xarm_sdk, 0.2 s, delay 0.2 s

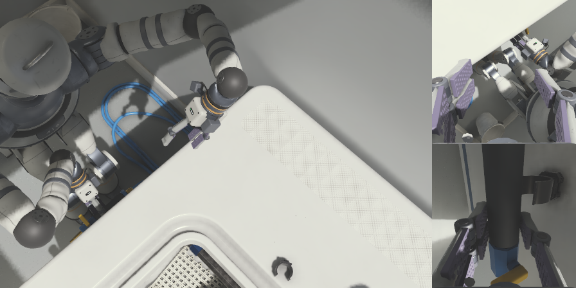R 301 -43 608, 54 -2 -84, 84 -1 54, 37. L 410 202 949, -20 -50 -84, -35 -77 54, 75. Camera 782 -109 1960, -27 33 -90, 70 71 5
right.set_servo_cartesian([301.2, -43.2, 608.1, 147.3, 0.6, 88.9])
right.set_gripper_position(260)
left.set_servo_cartesian([409.6, 202.4, 949.0, 147.2, -1.1, -23.8])
left.set_gripper_position(532)

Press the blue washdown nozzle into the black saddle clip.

right.set_servo_cartesian([323.3, -43.2, 609.4, 147.1, 0.5, 88.6])
right.set_gripper_position(190)
left.set_servo_cartesian([409.4, 202.4, 948.9, 147.3, -1.0, -23.8])
